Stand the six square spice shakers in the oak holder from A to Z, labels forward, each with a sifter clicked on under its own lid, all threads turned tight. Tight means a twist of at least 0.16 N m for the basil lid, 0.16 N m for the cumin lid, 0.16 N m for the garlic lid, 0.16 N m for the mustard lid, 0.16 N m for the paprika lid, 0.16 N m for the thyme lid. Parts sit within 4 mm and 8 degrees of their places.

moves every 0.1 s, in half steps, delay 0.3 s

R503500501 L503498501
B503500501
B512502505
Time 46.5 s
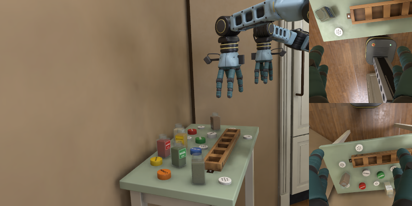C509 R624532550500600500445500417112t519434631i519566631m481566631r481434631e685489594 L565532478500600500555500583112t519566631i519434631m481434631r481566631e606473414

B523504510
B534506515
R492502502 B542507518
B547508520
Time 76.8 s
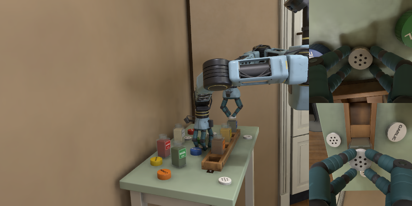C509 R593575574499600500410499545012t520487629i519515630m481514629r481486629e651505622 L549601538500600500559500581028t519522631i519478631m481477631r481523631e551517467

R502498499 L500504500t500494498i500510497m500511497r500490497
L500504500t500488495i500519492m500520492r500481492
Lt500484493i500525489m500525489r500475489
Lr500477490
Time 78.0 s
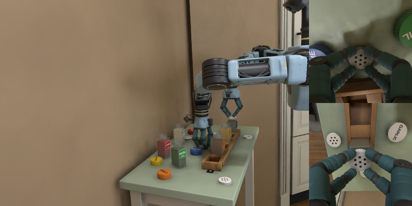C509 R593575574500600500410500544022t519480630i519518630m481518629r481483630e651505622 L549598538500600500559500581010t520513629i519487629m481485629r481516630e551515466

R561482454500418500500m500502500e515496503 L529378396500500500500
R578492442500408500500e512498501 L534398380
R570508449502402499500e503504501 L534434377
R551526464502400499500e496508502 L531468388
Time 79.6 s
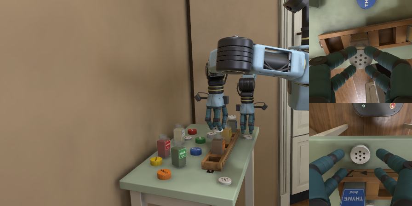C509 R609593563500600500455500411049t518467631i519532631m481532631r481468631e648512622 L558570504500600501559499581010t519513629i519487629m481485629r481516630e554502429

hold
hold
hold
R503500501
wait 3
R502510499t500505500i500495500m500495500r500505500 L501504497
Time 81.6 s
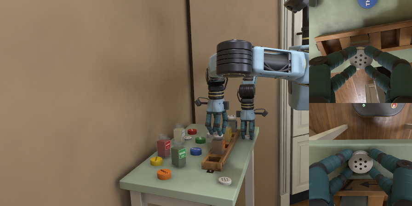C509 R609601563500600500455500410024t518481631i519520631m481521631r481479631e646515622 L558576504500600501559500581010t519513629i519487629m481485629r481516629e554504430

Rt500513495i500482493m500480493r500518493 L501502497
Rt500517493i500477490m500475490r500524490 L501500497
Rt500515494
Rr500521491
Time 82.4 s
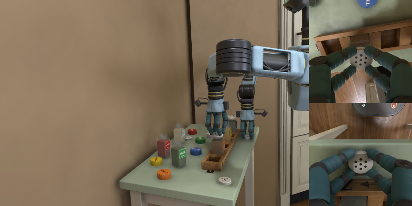C509 R609601563500600500455500411017t519484630i519517630m481518630r481482630e647516622 L558576504501600500559499581010t520513629i519487629m481485629r481516629e554503430

R502482499 Lt499515502i500488502m500489502r500510501
R502458499t499512496i500481492m500479491 L502498499501494502500t499526502i500474502m500475502r500523501
R499432498t499511496i500483492e514462504 L500498500500484500500t499528502i500470502m500471502r500527502
R491408491t499512496i500481492m500481492r500519492 L492494502500460500500m500478501r500522501
R476396481 L476490506500438500500t500507500i500490500m500490500r500510500
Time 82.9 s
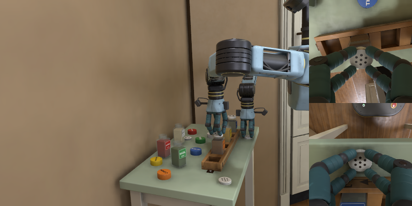C509 R609598563500600500455500410012t520486629i519514629m481514629r481485629e647514622 L558575504500600500558499581029t519525631i519480630m481479630r481522630e554503430

R448394462 L443488517498418501500t500501500m500497500r500503500
R420398443 L406488528498408501500
R397420426e396458437 L375490537498402501500
R390444416e392468424 L360492543499400503500r500499500
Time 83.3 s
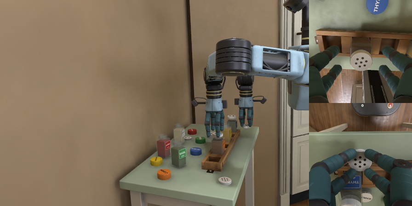C509 R605580560500600500455500411011t520486630i519514630m481514630r481485630e646506621 L553574506500600500528500596067t518542631i519459631m481459631r481542631e553503431

R393470419e399484420 L354494544499400503500e487500577
R406486426e415498425 L356496545502402504500
R432500445 L364500543502406504500
R460510467 L378506540500416504500
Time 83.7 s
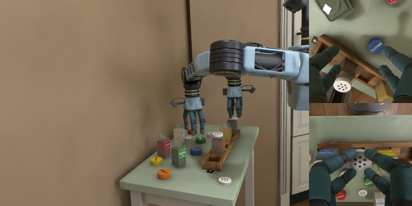C509 R585569547501600501455501411011t520486630i519514630m481514630r481485630e627499608 L529573513501600499467502594067t518542631i519459631m481459631r481541631e551503442

R483510484 L411506529500438504500
R495506496 L449504518500462504500
L480502509
L495500503
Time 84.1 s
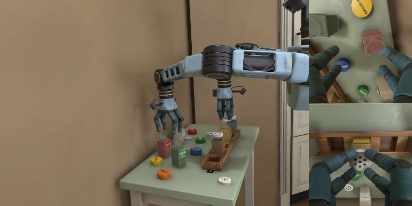C509 R576570539501600501455501411011t520486630i519514630m481514630r481485630e619500600 L507574520502600499424502565067t518542631i519459631m481459631r481541631e550507458

hold
hold
hold
hold
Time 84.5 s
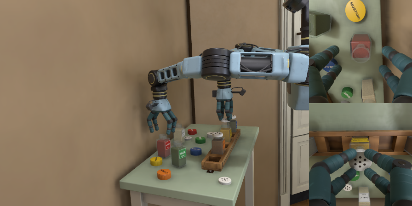C509 R576570539500600500455500410011t520486630i519514630m481514630r481485630e619501600 L503574521500600499419501559067t518542631i519459631m481459631r481541631e550508461

hold
R503498501
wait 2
R501504502 L503514501500498500500t500495500i500505500m500505500r500495500
R501508502 L504530500500496500500
R501514502 L504546500t500495500r500495500
R503516501 L503552501t500495500i500505500m500505500r500495500
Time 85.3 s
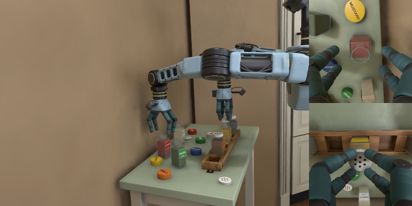C509 R575570539500600500455500411011t520486630i519514630m481514630r481485630e619501600 L503574521500600499419500559066t518541631i519459631m481459631r481541631e550508461

R503518501 L503548501500498500500t500495500i500505500m500505500r500495500
R502518499 L503536501t500495500i500505500m500505500r500495500
R502518499 L504520498t500495500i500505500m500505500r500495500
R502520499 Lt500495500i500505500m500505500r500495500
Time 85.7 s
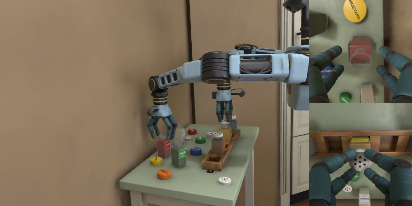C509 R575573540500600500455500411011t520486630i519514630m481514630r481485630e619502601 L503583521500600499418501558055t518535631i519464631m481464631r481535631e550512463

R503518501 Lt500495500i500505500m500505500r500495500
R503524501 Lt500499500i500505500m500505500r500495500
R503524501 Lt500497499i500505499m500505499r500495499
Lt500491498i500514497m500514497r500486497
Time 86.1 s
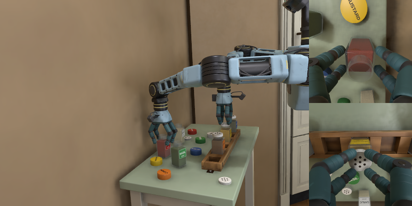C509 R575575540500600500455500411011t520486630i519514630m481514630r481485630e618503600 L504586521500600499418501557044t518530631i519469631m481469631r481530631e550514463

R503512501 Lt500484496i500523493m500523493r500477493
R503502501 Lt500483495i500525492m500525492r500474492
R503498501 Li500525492m500525492
hold
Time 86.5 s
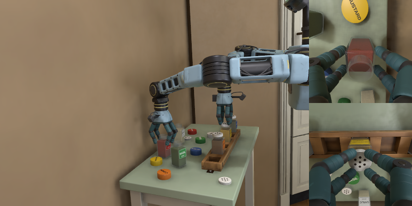C509 R575575539500600500455500410011t520486630i519514630m481514630r481485630e618504600 L504586521500600499418501557041t518529631i519471631m481471631r481529631e550514463

Lr500476492
hold
hold
Rt499510496i500484493m500485493r500516493
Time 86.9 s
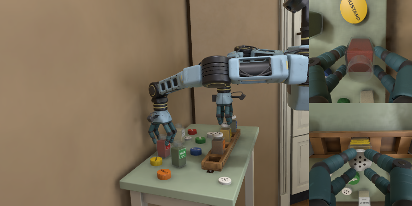C509 R575575540500600500455500410011t520487630i519514630m481514630r481485630e618504601 L503586521500600499418501557040t518527630i519471631m481471631r481528631e550514463

R503498501t499499499i500497498m500497498r500504498 L505498502
R503488501500502500500t499486501i500513501m500513501r500489501 L514490504501500502500
R506474506498506501500t499481501i500518501m500518501r500483501e510482506 L528476510
R513460525499516503500t499482502i500520502m500519502r500482502 L559442525501496502500
R524454549501524502500t500491501i500512501m500511501r500489501 L594408540500494500500
R539466586500532500500i500505500 L624380554500494500500
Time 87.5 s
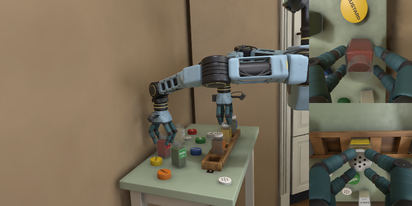C509 R575574540501600500455500411021t519480630i519517630m481517630r481482630e619502601 L505586522500600500418500557040t518527630i519471631m481471631r481528631e550512462

R550482616500536500500i500501500 L639368562500494500500e516422505
R559496636499540498500 L648368564499492498500e522424520
R563500643501540497500 L648380566499492498500e526430536
R564502645501540497500 L649410563501492497500
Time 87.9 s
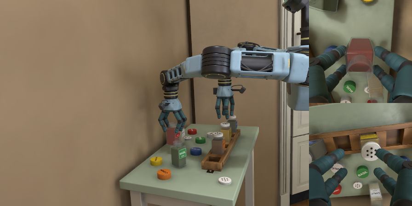C509 R579567550499600500441499419049t519467632i519532631m481532631r481468631e631499611 L521569529499600500416499555040t518527630i519471631m481471631r481528631e551501459

R562504642502540499500 L647442562501492497500
R560520638502540499500 L647472562499492498500
R555540629502540499500e611532520 L647494562499492498500
R546572603504540498500 L643524560501494497500
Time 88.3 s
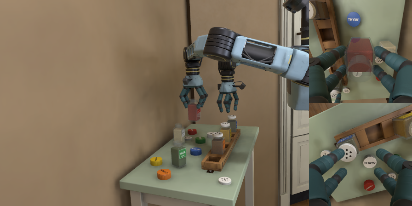C509 R590567576499600499423499436049t519467632i519532631m481532631r481468631e654503623 L547550541499600500414499550040t518527630i519471631m481471631r481528631e556490466

R532592569504540498500 L631552555501494497500
R518602534504536498500 L599580540
R507596512502532499500 L565598524502496499500
R503572501502524499500 L532604510
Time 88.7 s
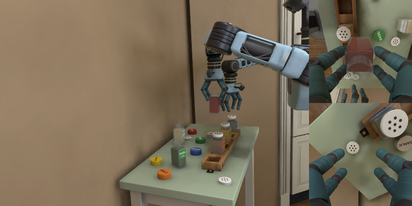C509 R599576598499600499410499457049t519467632i519532631m481532631r481468631e670509626 L573551552499600500411499546040t518527630i519471631m481471631r481528631e561488479

R501544497500516500500 L514596501
L506570499
R503506496501502502500 L504542498
L503518496
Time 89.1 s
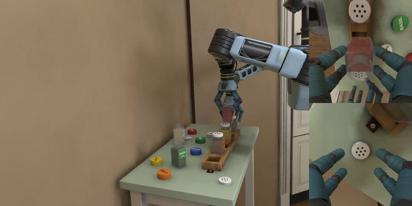C509 R601591601500600500403500475049t519467632i519532631m481532631r481468631e669513626 L584568557499600499410499544040t518527630i519471631m481471631r481528631e563495487

L501506497
hold
hold
hold
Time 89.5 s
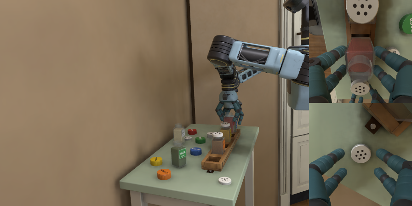C509 R601593601500600500403500476049t519467632i519532631m481532631r481468631e669513626 L585576557499600500410500544040t518527630i519471631m481471631r481528631e562497488

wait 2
L500496496
R500496496
L500498496
R500498496
hold
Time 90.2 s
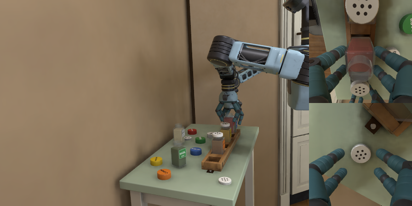C509 R601593601500600500403500476049t519467632i519532631m481532631r481468631e669513626 L584576557499600500410499544040t518527630i519471631m481471631r481528631e562497487

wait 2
R501508497t500505500i500495500m500495500r500505500 L501504497
R501520497 L500512496
R501530497t500506500i500495500m500495500r500505500 L500520496
R501536497t500506500i500495500m500495500r500505500 L501526497
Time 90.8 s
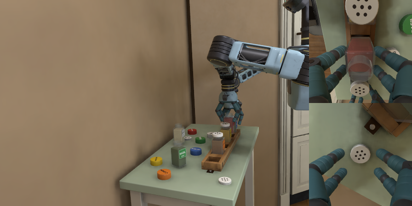C509 R601593600500600500403500476049t519467632i519532631m481532631r481468631e669513626 L584576557499600500410499544040t518527630i519471631m481471631r481528631e562498487

R501532497t500506500i500495500m500495500r500505500 L501530497
R502524499t500506500i500495500m500495500r500505500 L501528497
R501512497t500506500i500495500m500495500r500505500 L501522497
Rt500506500i500495500m500495500r500505500 L503514496
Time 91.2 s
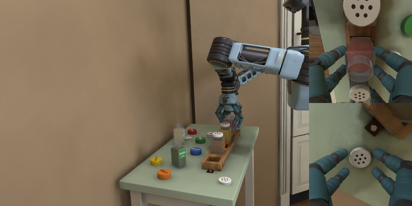C509 R600599600500600500403500476036t519475632i519527631m481526631r481474631e667515626 L584580557499600500410500544040t518527630i519471631m481471631r481528631e562500488

R501502497t500506500i500495500m500495500r500505500
Rt500502499i500495500m500499500r500505500 L501502497
Rt500503499i500498499m500497499r500502499
Rt500509497i500490497m500488496r500510497
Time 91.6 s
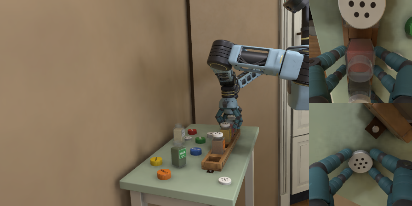C509 R601601600500600500403500476025t519480632i519521631m481521631r481479631e666516626 L584584557499600500410499544040t518527630i519471631m481471631r481528631e562501489

Rt500515495i500481493m500479492r500519493
Rt500518493i500476489m500475489r500524489 L501498497
hold
hold
Ri500478490r500522490
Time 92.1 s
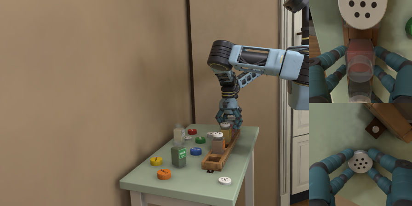C509 R600601600500600500403500476018t520484631i519518630m481518631r481482631e666516626 L584584557500600500410500544040t518527630i519471631m481471631r481528631e562502489

L501500497t500487497i500522493m500522493r500479493
Lt500495499i500509498m500509498r500491498
R502506499t498510496i500484493m500483493r500517493 Lt500501500i500499500m500499500r500501500
R502500499t498511496i500483493m500481492r500519492 L500492500t500503500i500497500m500497500r500503500
R502490499t498511495i500482492 L500482500500496500500t500504500i500495500m500495500r500504500
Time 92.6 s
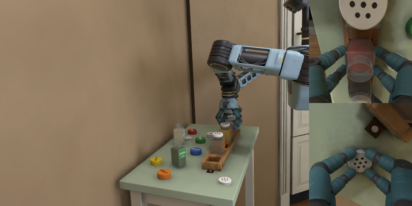C509 R600600600499600500403499476011t520488629i519514629m481515629r481485629e666516626 L584584557499600500410499544040t518528631i519471631m481471631r481528631e562501489

R502458499 L499454498500488500500t500507500i500493500m500493500r500507500
R501420497 L500428496499482498500i500495500m500495500
R502386495 L489422488499476498500i500497500m500497500
R502372492 L472436477500472500500r500502500
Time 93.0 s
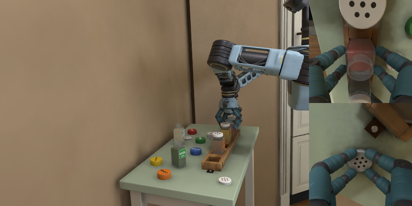C509 R600599600500600500403500476011t520487629i519515629m481514630r481486629e667515626 L584582557500600500410500543047t518531631i519468631m481468631r481531631e562500488

R494380476 L437462459500470500500
R483400455e473462496 L404484440500470500500
R468432419e434460492 L381496425500470500500
R459462388e407462486 L370500418500468500500
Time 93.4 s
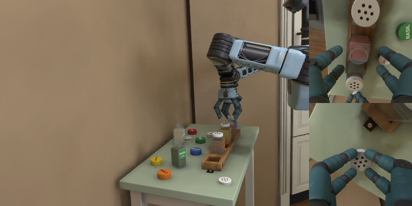C509 R601580600499600500403499476011t520488629i519514629m481515630r481486630e672511626 L581570555500600500404500529056t518536631i519464631m481464631r481536631e560494482

R453486369e386470477 L366500415500468500500
R452496363e374474463 L367500417500470500500
R453500366 L367498417498470501500
R458500375 L367500417498470501500
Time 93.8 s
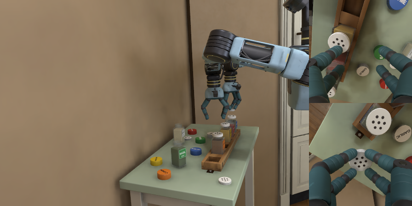C509 R595568585500600501403500476011t520488629i519514629m481515630r481486630e657504624 L559569542501600500400501509056t518536631i519464631m481464631r481536631e554494466

R467504404 L367508417499470503500
R480508438 L367520417499470503500
R491510471 L367548417499468503500
R499506489 L369574420498468501500
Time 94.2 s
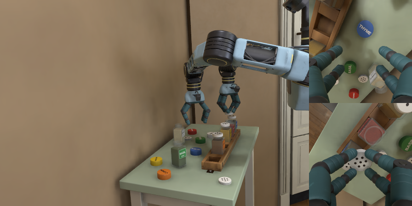C509 R586568562500600501403500476011t520488629i519514629m481515630r481486630e637501615 L535569527501600500400501490056t518536631i519464631m481464631r481536631e552497453

L375594424498470501500
L385596430499474503500
L414576446500480504500
L447548465500488504500
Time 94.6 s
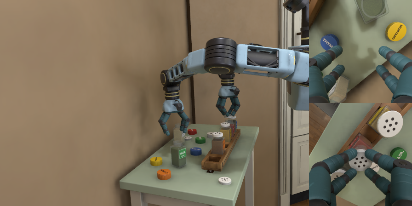C509 R584570557500600500403500476011t520488629i519514629m481515630r481486630e633501613 L510579512502600500404502471056t518536631i519464631m481464631r481536631e550506450

L475522484
hold
hold
hold
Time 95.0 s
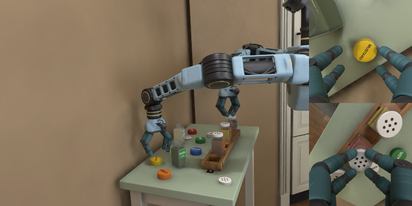C509 R584570556500600500403500476011t520488629i519514629m481515630r481486630e634501614 L495591503501600501408501460056t518536631i519464631m481464631r481536631e549514453

L503500501
hold
hold
L505498502
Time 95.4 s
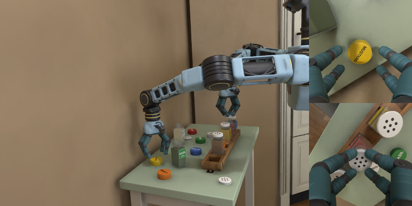C509 R584570557500600500403500476011t520488629i519514629m481515630r481486630e634501614 L495592503500600500408500460056t518536631i519464631m481464631r481536631e549514453

R504500503
L505498502
hold
hold
hold
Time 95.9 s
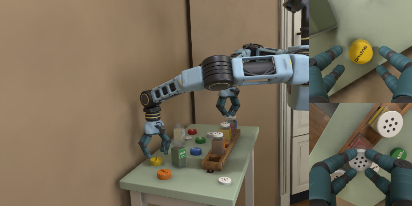C509 R584570557500600500403500476011t520488629i519514629m481515630r481486630e634501614 L495592503500600500408500460056t518536631i519464631m481464631r481536631e549514453

R502504499 L502508499t500495500i500505500m500505500r500495500
R502508499 L500520500
R502514499 L500532500i500505500m500505500r500495500
R504518498 L502536499t500495500i500505500m500505500r500495500
R504518498 L503532501t500495500i500505500m500505500r500495500
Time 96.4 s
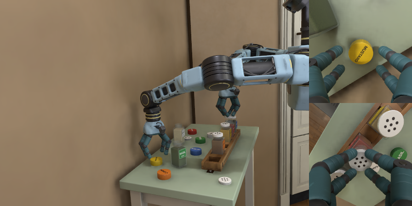C509 R584571557500600500403500476011t520488629i519514629m481515630r481486630e634502614 L495593503500600500408500460050t518533631i519467631m481467631r481533631e549515454

R504516498 L503524501i500505500m500505500r500495500
R502518499e493502495 Lt500496500i500505500m500505500r500495500
R502520499 L504504498t500496501i500505500m500505500r500495500
R503520501 Lt500496501i500505500m500505500r500495500
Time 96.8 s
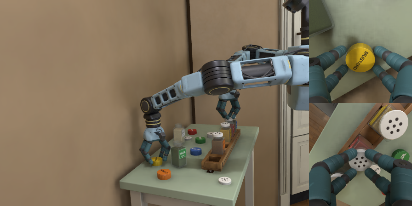C509 R584574557500600500403500476011t520488629i519514629m481515630r481486630e633503614 L495600504500600500408500460040t518528631i519472631m481472631r481528631e549518456

R503524501 Lt500495500i500505500m500505500r500495500
R503526501 Lt500497499i500506499m500506499r500494499
R503524501 Lt500491497i500515495m500515495r500485495
R503512501 Lt500485495i500524491m500524491r500477491
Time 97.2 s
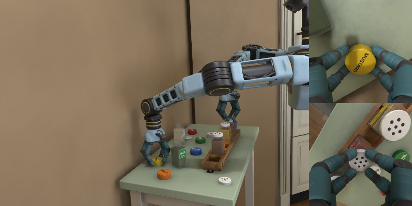C509 R584575557499600500403499476011t520488629i519514629m481515630r481486630e633503613 L495600503500600501408500460033t518525632i519475632m481475632r481525632e549519456

R503502501 Lt500484494i500525490m500525490r500475490
R503500501
Lr500477491
hold
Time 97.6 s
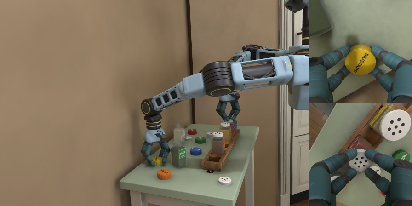C509 R584575557499600500403499476011t520488629i519514629m481515630r481485630e633503613 L495600503500600500408500460029t519523631i519477631m481477631r481523631e549519456

hold
Rt499508497i500485494m500484493r500516493 L514490504498496501500
R503498501t499496500i500499499m500498498r500502498 L528476510498492501500
R503490501500494500500t499482502i500515502m500515501r500485501 L562444526498480501500e501444477
R498480505500480500500t499477502i500521502m500521501r500479501 L595410542500470500500
